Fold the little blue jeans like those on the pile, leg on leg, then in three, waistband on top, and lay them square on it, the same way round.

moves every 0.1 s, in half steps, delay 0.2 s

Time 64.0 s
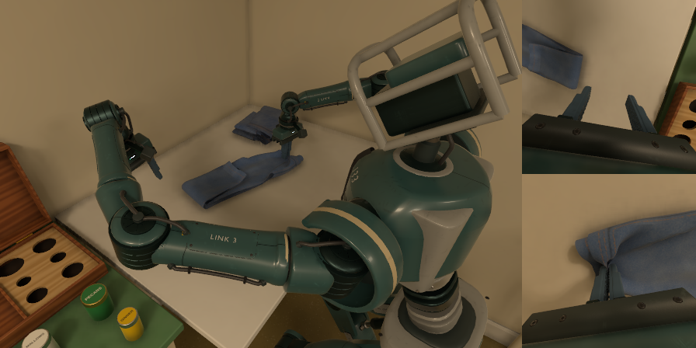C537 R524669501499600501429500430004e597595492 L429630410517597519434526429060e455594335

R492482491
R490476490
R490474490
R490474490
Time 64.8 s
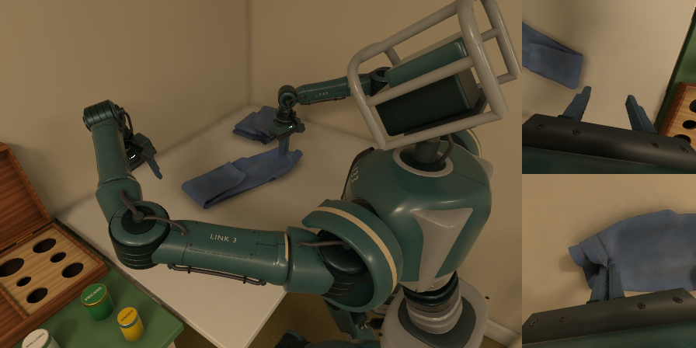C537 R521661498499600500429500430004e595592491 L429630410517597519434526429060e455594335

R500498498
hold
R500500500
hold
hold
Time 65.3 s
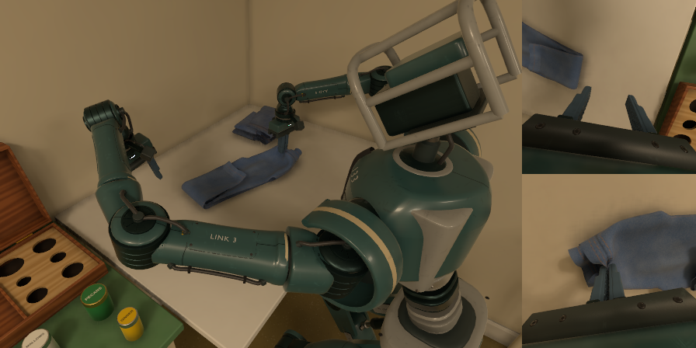C537 R520660497499600500429500430004e595592491 L429630410517597519434526429060e455594335

R502506502
R505510503
R507518503
R507522505
R507524505500500498500
R507522507
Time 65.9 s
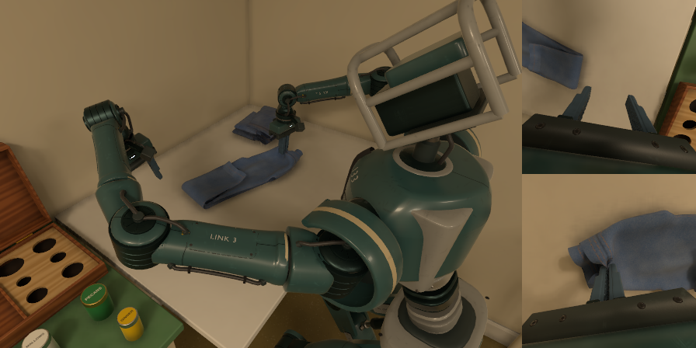C537 R521662497499600500429500430004e596593492 L429630410517597519434526429060e455594335

R507520505
R507514505500500500514
R507508507498500502500
R510502510496500503526
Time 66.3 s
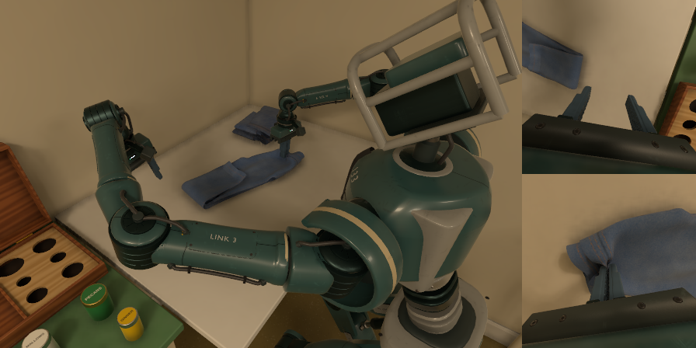C537 R522667499500600500429500430004e596595492 L429630410517597519434526429060e455594335

R510500512495500505500
R511498514495500505524
R511496516493500507500
R511492516493500507515
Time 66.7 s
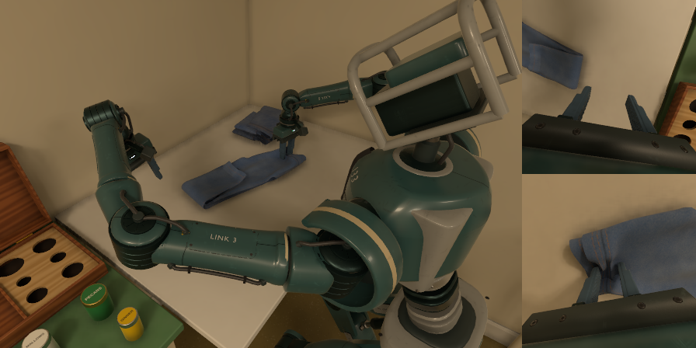C537 R524667500498600498429497430034e599596493 L429630410517597519434526429060e455594335

R507490515491500508500
R502488512491500508500
R498484509491500508500
R495482507493500507500
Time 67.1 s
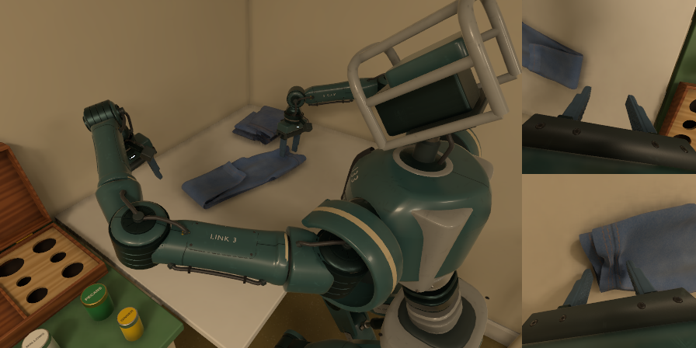C537 R526665504492599492429489430058e604597493 L429630410517597519434526429060e455594335

R497488505495500505500
hold
hold
hold
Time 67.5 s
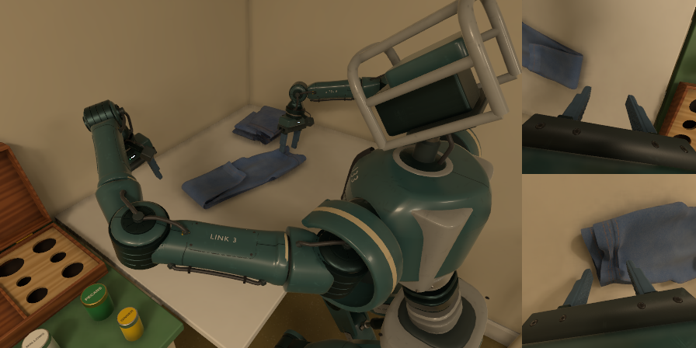C537 R526663505488598487430483431058e605597493 L429630410517597519434526429060e455594335

R498506498502500498503
R498512498504498497500
R498520498506498497500
R500522498506500497500e492498500
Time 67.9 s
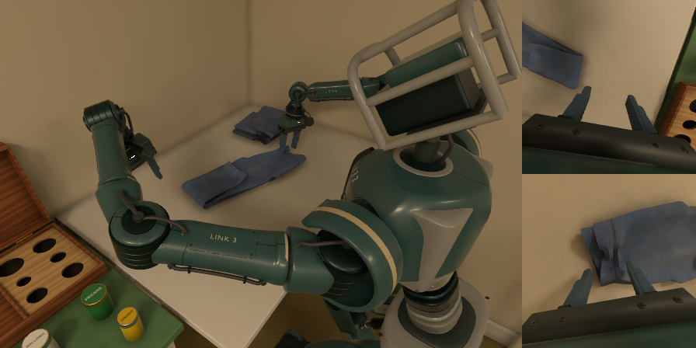C537 R525663505489599488430483431061e605598493 L429630410517597519434526429060e455594335

R499520496504500497500
R500516498504500497500
hold
R500504500
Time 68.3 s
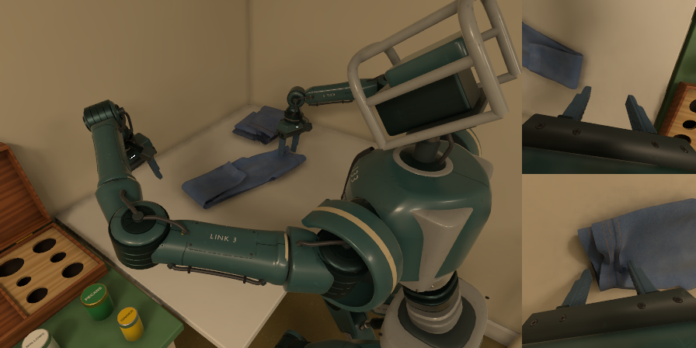C537 R525668505491599491430488430061e603598493 L429630410517597519434526429060e455594335

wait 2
R500502500
R500504500
R500506500
R498508498
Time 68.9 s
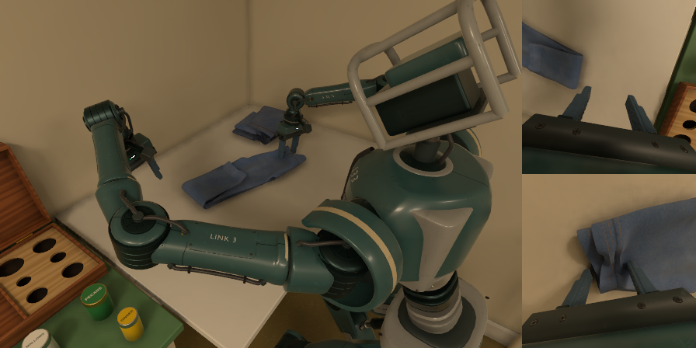C537 R525669505491599492430488430061e602598493 L429630410517597519434526429060e455594335

R498508498
R500508500
R500508500
hold
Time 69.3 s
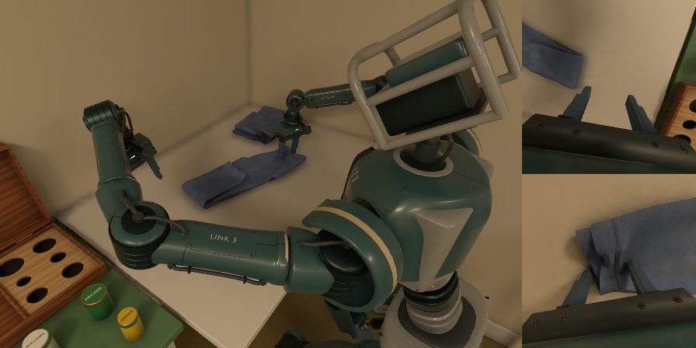C537 R525670504492599492430488430061e602598493 L429630410517597519434526429060e455594335

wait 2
R498508498
R497506496498500502500
R495506495496500503495
R495506495495500505500
R492506491495500505491
R490506490495500505500
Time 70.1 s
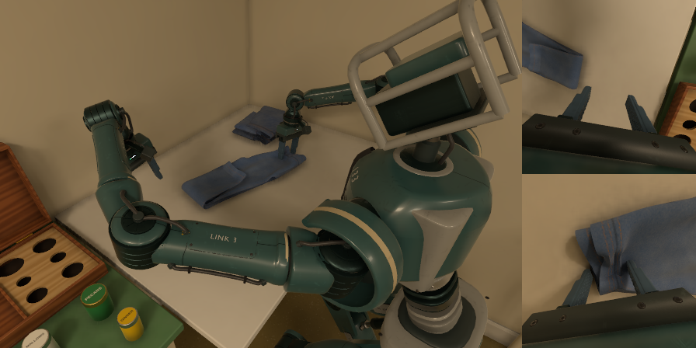C537 R525670504491599491430488430057e602599493 L429630410517597519434526429060e455594335

R490506490495500505490
R490506490495500505490
R492504491495500505497
R492504491493498507500
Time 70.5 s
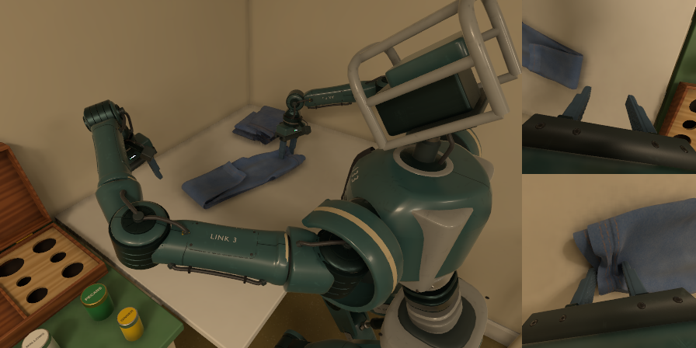C537 R524670504490599490430485431043e602599493 L429630410517597519434526429060e455594335

R492504491493500507490
R490504490491500508500
R492504491491500508497
R495506495493500507500
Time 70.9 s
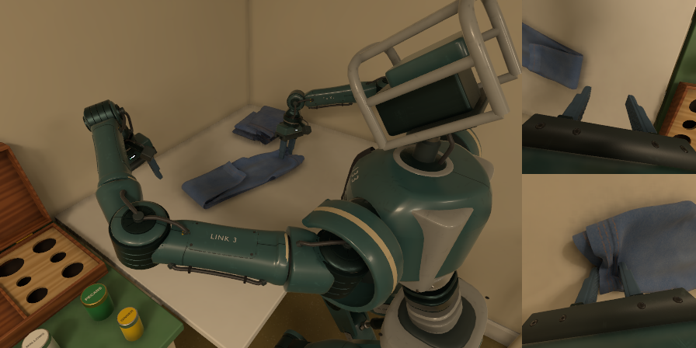C537 R523670502487598487430481431034e603600493 L429630410517597519434526429060e455594335

R495506495493500507492
R493506493491500508500
R493504493493500507494
R493504493
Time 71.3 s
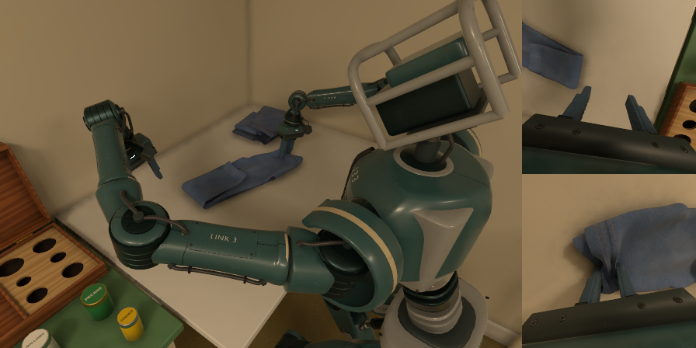C537 R522669502482597482431475432025e604601494 L429630410517597519434526429060e455594335

R495502493498500502494
R495502493
R495504495500500500493
hold
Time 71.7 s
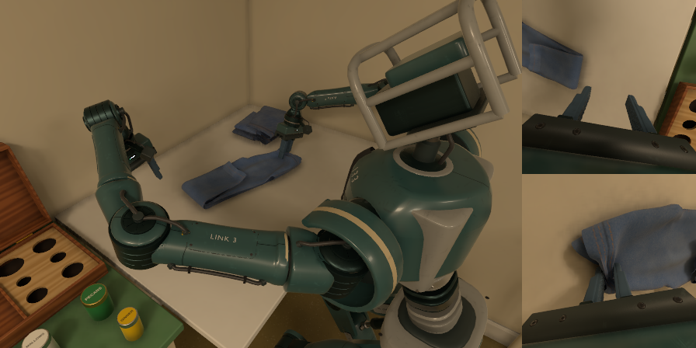C537 R521669500479596480432471433016e605602494 L429630410517597519434526429060e455594335

R500508498500500498494
hold
hold
R502510502
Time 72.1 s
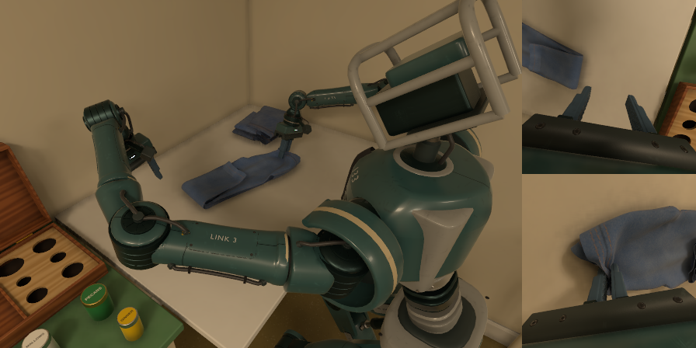C537 R520668500479596480432471433009e604602494 L429630410517597519434526429060e455594335

hold
hold
R502508500
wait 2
R500504498
R497498494
R492486489
R487476486
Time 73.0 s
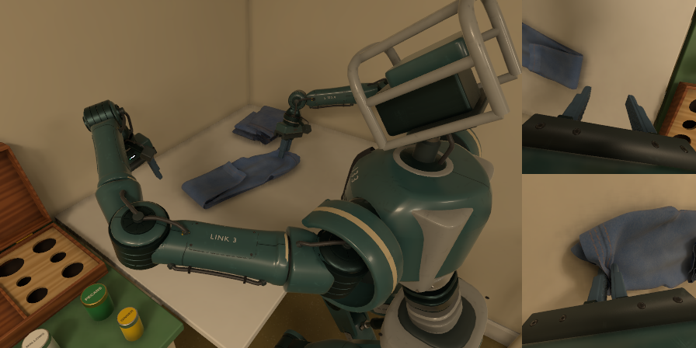C537 R520668500479596480432471433008e604601494 L429630410517597519434526429060e455594335

R484468483
R484466483
R484466483
R485468485
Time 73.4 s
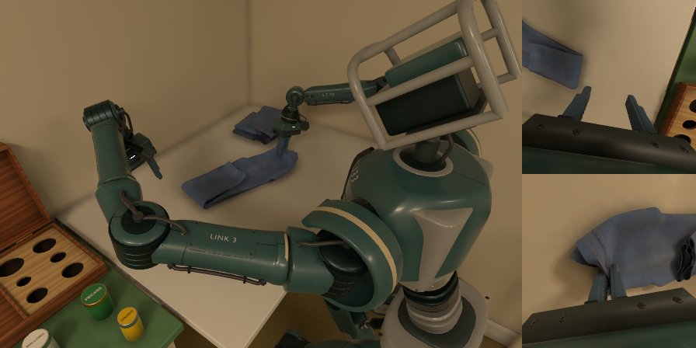C537 R518663497480596480432472433007e603600493 L429630410517597519434526429060e455594335

R488474488
R492484491
R495492497
hold
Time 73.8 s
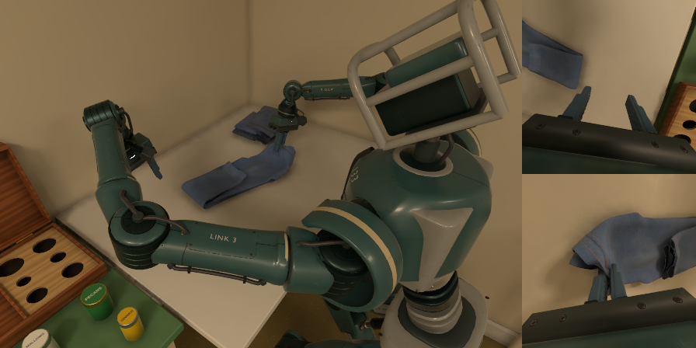C537 R515657494480596480432472433007e601597493 L429630410517597519434526429060e455594335

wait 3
R500498498
R497496496
R493490493
R488486490
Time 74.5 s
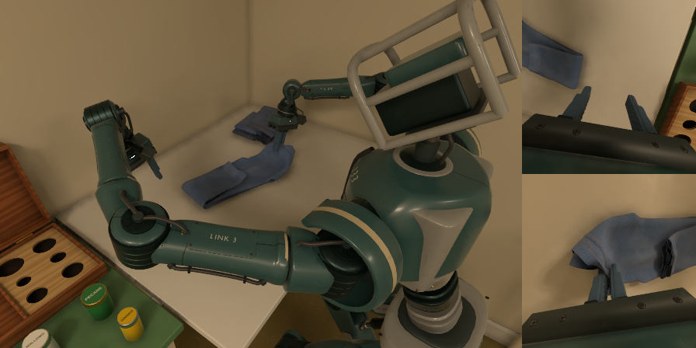C537 R515656494480596480432472433007e600596493 L429630410517597519434526429060e455594335

R485480487502500498500
R482476483
R478472480502500498500
R475468476502500498500
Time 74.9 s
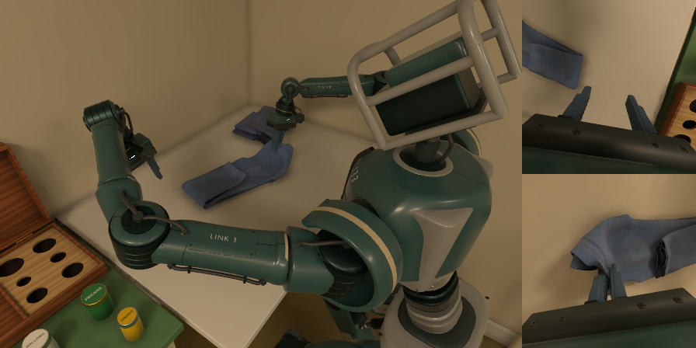C537 R513654492481596480432472433007e598595492 L429630410517597519434526429060e455594335

R470464473504500497500
R470462471503500495500
R470462471503500495500e462472485
R468462472504500497500e464470482
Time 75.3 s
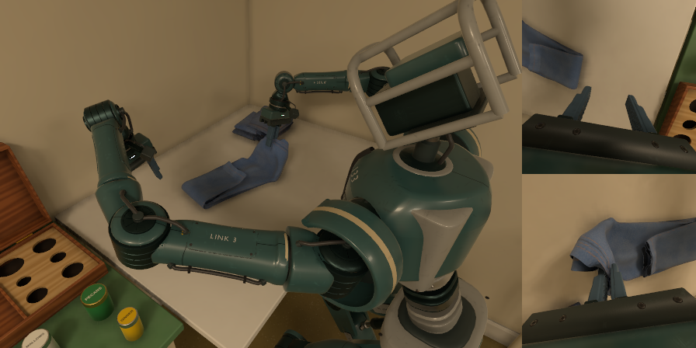C537 R507646486483597482431475432007e591591490 L429630410517597519434526429060e455594335

R468462472504502497500
R468464470503502495500
R466468470503502495500
R463476468503502495500
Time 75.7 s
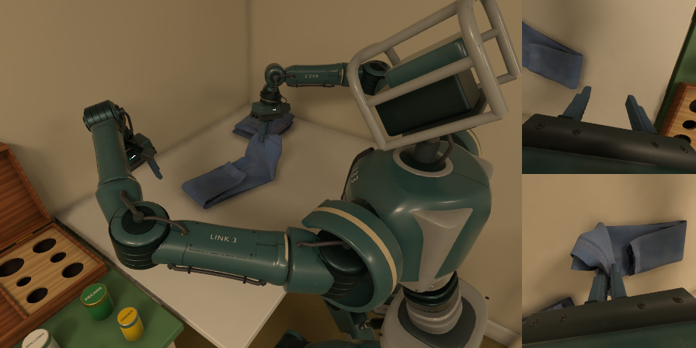C537 R500638480485598485430479432007e583585486 L429630410517597519434526429060e455594335

R463486468506502497500
R463496466506502497500
R465508468504500497500
R466518470503500495500
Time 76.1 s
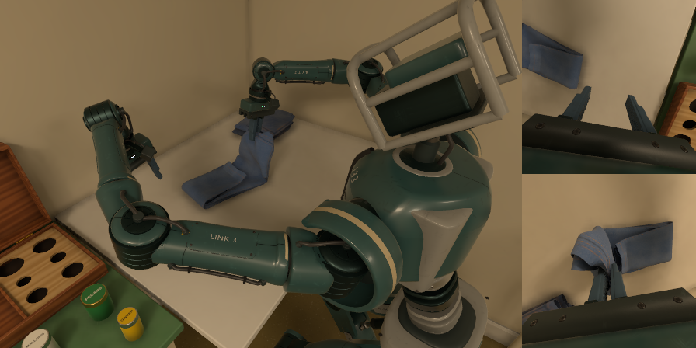C537 R493634473488599488428484432007e574582481 L429630410517597519434526429060e455594335

R466526470504502497500
R465532468504502497500
R466538470502502498500
R466538472504502497500
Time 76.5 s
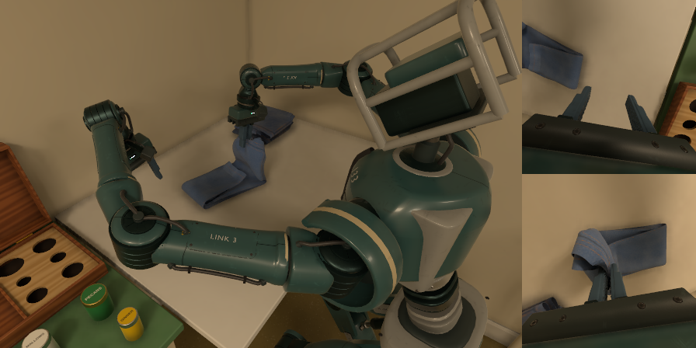C537 R486637467491599491427487432007e567584477 L429630410517597519434526429060e455594335

R468540473504502497500
R470538473
R470538473502500498500
R471536475504500497500
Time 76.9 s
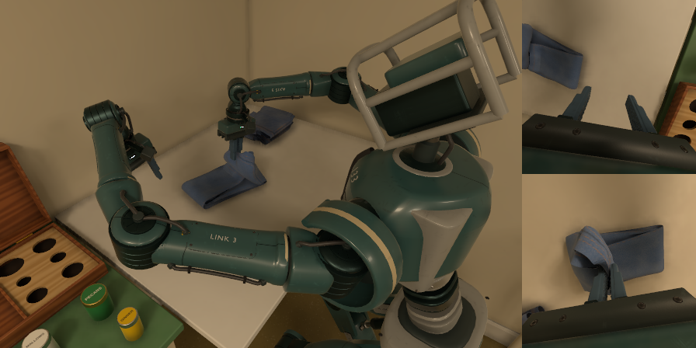C537 R479645461493599493426490433007e559587472 L429630410517597519434526429060e455594335

R471536475
R473534477502502500500
R475530478502502498500
R478526482
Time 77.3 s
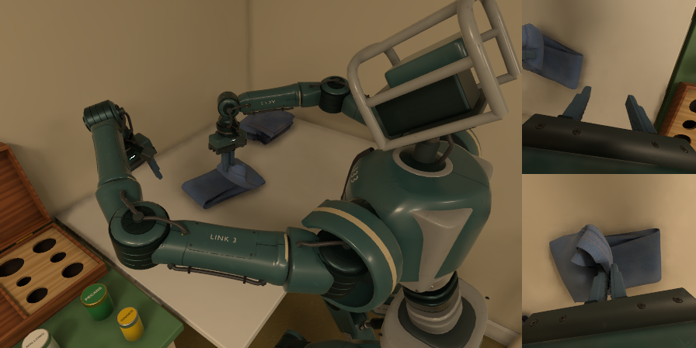C537 R473654455494600495426492433007e550593465 L429630410517597519434526429060e455594335

R481522485502500500500
R486518489
R490510492
R493506495
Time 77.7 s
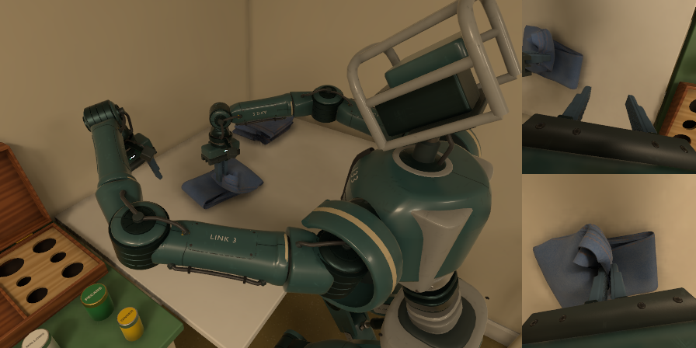C537 R469659452496600496425494434007e546596460 L429630410517597519434526429060e455594335

hold
hold
R500500500500502500500
hold
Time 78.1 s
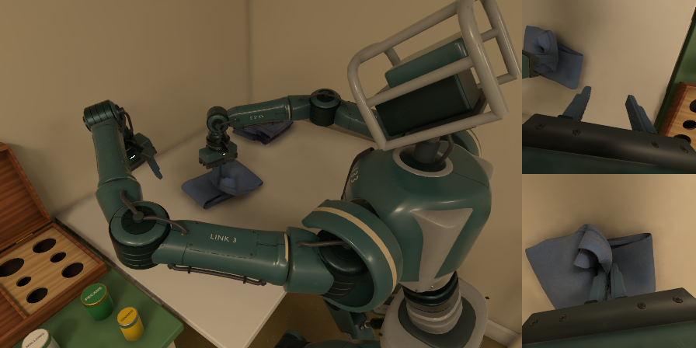C537 R467660450495600496426494434007e545597459 L429630410517597519434526429060e455594335

hold
R498500498496500501509
R497498496493500503523
R497498496493500505500
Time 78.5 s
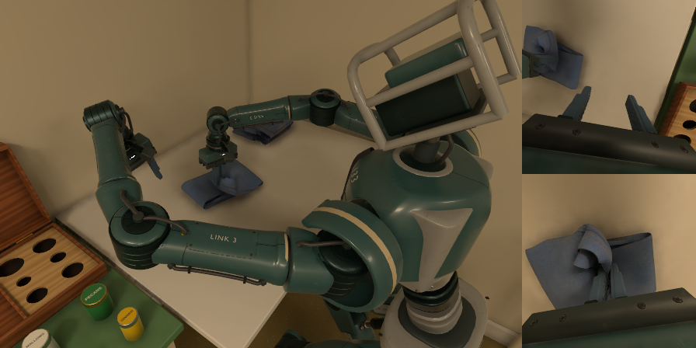C537 R467660450495600496425494434007e545598459 L429630410517597519434526429060e455594335

R497496496493500507524
R497498496493500507500
R497498496493500507521e509494513
R497498496493500505500
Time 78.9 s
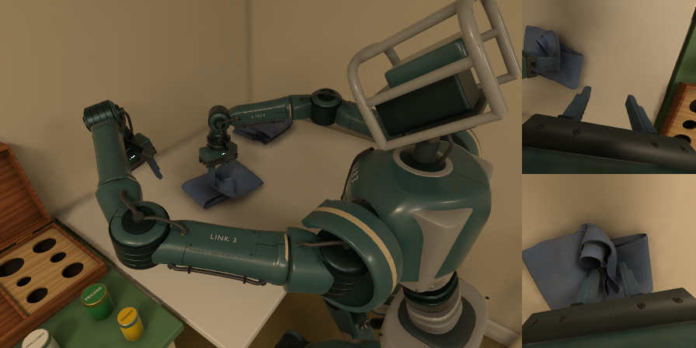C537 R467660449491599491425487435043e547598461 L429630410517597519434526429060e455594335

R495496497493500505516
R497498496491500506500
R497498496493500507500
hold
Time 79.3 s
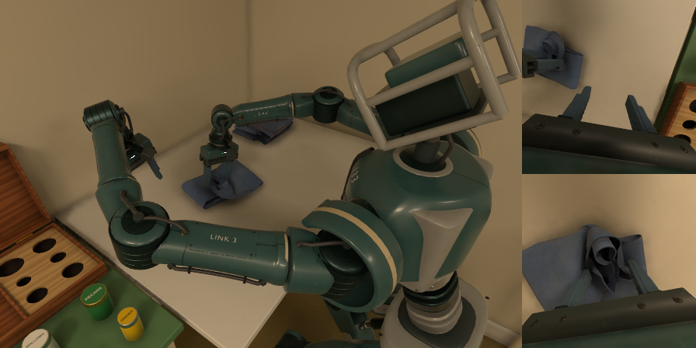C537 R466659449488598486426482435069e548597463 L429630410517597519434526429060e455594335

hold
hold
hold
hold
hold
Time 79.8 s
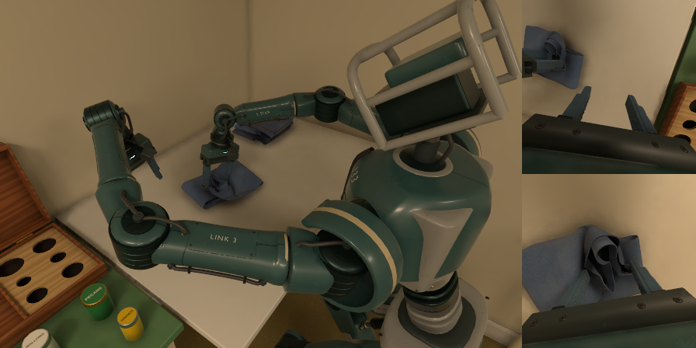C537 R466659448485597483427477436070e549598465 L429630410517597519434526429060e455594335

hold
R500498498496500499500
R497496496494498499500
R496498491494500501500
R493498487494500503500
R493496483493500507500
R490496481492500510500
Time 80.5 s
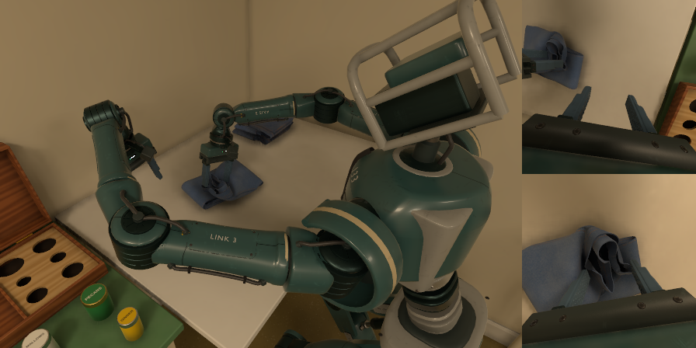C537 R465659447484597480427475437070e549598464 L429630410517597519434526429060e455594335

R490496480490500510500
R490496480490500510500
R488498482492500510500
R487498486491500508494
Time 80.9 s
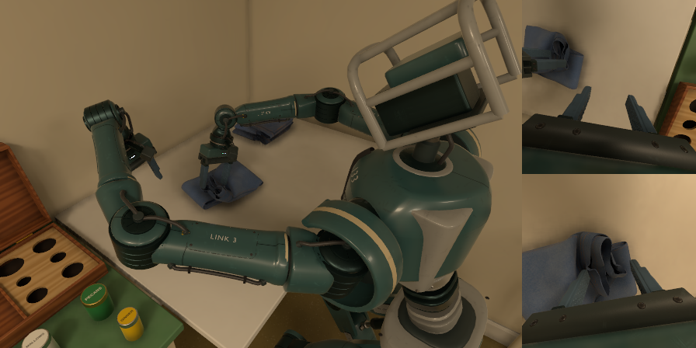C537 R463658443479594474429467438070e550599466 L429630410517597519434526429060e455594335

R488498488493500507500
R488500488495502507492
R487502486
R487502486498500500495
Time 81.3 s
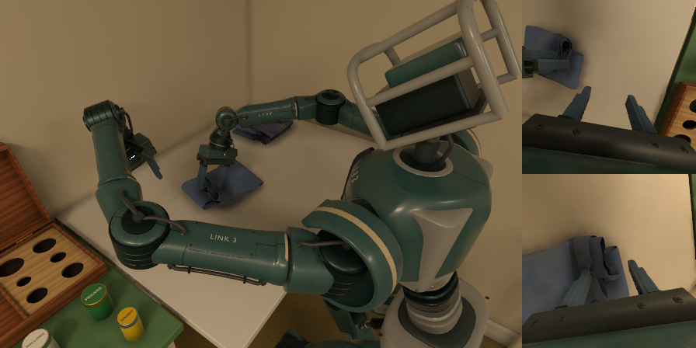C537 R461657440473591469431459440064e550601466 L429630410517597519434526429060e455594335

R487502486500500500500
R487502486500500500496
R488502488
R488502488500500502497
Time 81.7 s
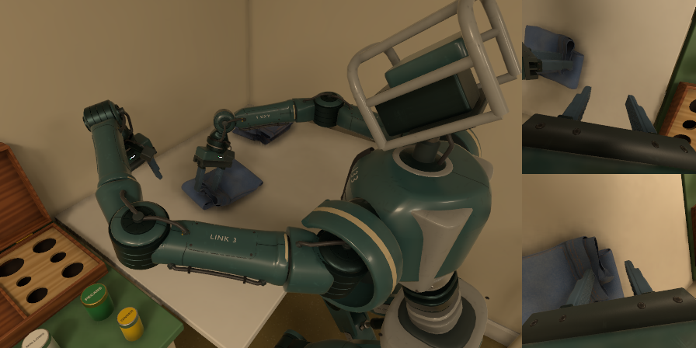C537 R458658437472590468431458441054e549602464 L429630410517597519434526429060e455594335

R488502488
R490502490
R493502493
hold
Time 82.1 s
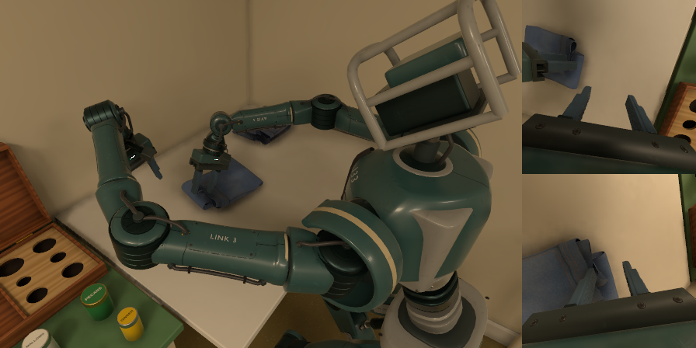C537 R456658435471590468431457441047e546603461 L429630410517597519434526429060e455594335

R498500500
hold
hold
hold
